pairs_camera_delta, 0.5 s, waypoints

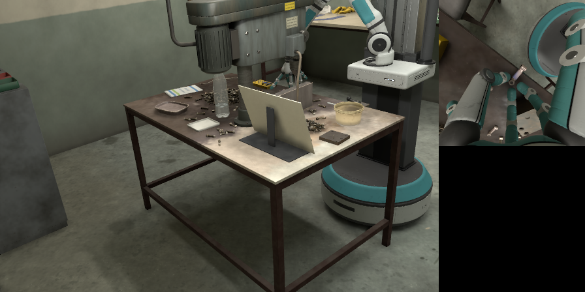R 412 -334 2295, 15 88 45, 38 37 -85, 21, tips 0 -19 147, 113 -37 129, 11 15 147, -11 15 147, -113 -37 129. Base. Camera 728, -9 -90 -42

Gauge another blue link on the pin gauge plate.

position x=+1 y=+7 z=+4 rotation rx=+0.1 ry=+0.6 rz=+0.5 grip=-4 thumb thumb_x=+0 thumb_y=+3 thumb_z=+0 index index_x=+1 index_y=+0 index_z=+0 middle middle_x=-2 middle_y=-3 middle_z=+0 ring ring_x=+2 ring_y=-2 ring_z=+0 little little_x=+0 little_y=+0 little_z=+0 | base forward=+1 left=+1 turn_left=+0.0
